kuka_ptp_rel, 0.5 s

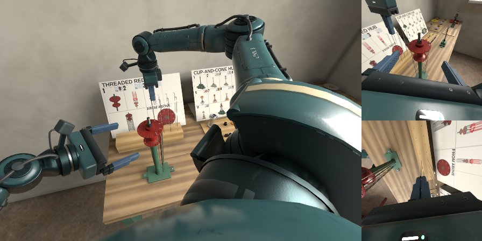R joints 111 66 -119 84 99 -81 -34, 480 -445 289, 0 0 -100, 76 -65 0, 1. L joints 79 12 -98 93 -44 20 -75, 373 -209 314, -17 -92 -34, -94 25 -21, 110. Torso joints 485. Base. Head -55 43. Camera 77 -68 658, 42 -60 -68, -82 -57 0

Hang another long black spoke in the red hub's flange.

R: PTP_REL {A1 13.88, A2 0.28, A3 3.26, A4 2.09, A5 3.54, A6 -15.91, A7 10.86}
R: GRIP(0.2)
